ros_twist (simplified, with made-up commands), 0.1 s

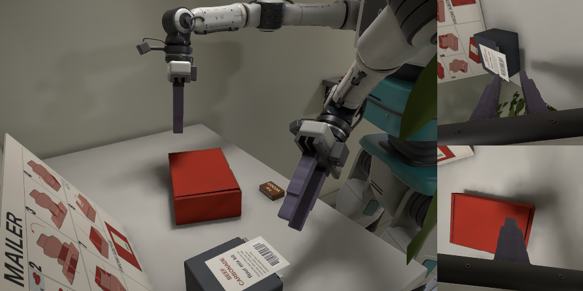R 633 -18 959, 7 21 -98, 12 -97 -20, 0. L 427 301 909, 53 58 -61, -55 -31 -77, 36. Base. Camera 586 718 1256, -7 -90 -43, -100 9 -2

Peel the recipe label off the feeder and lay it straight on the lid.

right_twist: {linear: {x: 0.021, y: 0.026, z: -0.005}, angular: {x: 0.00, y: 0.00, z: 0.00}}
right_gripper: {position: 0.000}
left_twist: {linear: {x: 0.004, y: 0.030, z: -0.015}, angular: {x: 0.13, y: -0.06, z: 0.04}}
left_gripper: {position: 0.036}
cmd_vel: {linear: {x: 0.000, y: 0.000}, angular: {z: 0.00}}
